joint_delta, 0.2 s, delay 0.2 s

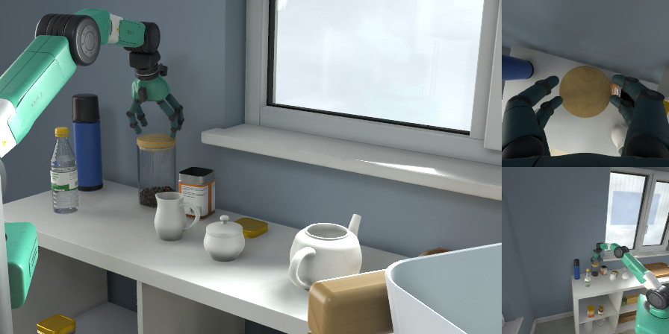R joints 29 54 46 1 60 89, 694 -350 208, 30 -16 -94, -47 -88 0, 80, tips 19 -47 147, 18 49 147, -18 48 147, -18 -47 147. Torso joints 777. Camera -1106 -274 607, 95 -17 -27, -17 -99 2

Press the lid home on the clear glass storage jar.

R498485542496439502491t500502500i500487499m500487499r500511499
